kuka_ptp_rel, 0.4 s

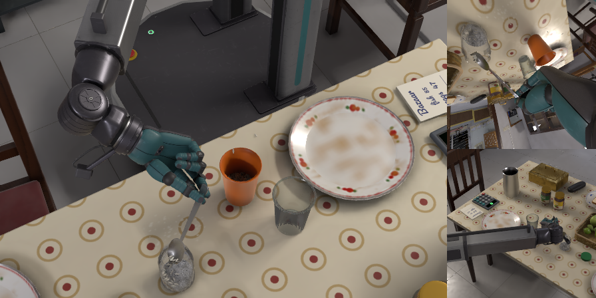R joints -51 86 278 62 -81 144, 413 762 202, -24 97 -6, -68 -21 -71, 0, tips 15 42 122, 23 55 121, 7 52 123, -8 29 64, -17 31 57. Torso joints 613. Camera 671 1319 1243, -27 -49 -83, -88 48 0

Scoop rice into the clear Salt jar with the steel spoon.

PTP_REL {A1 1.35, A2 0.07, A3 20.8, A4 6.56, A5 0.17, A6 12.63}
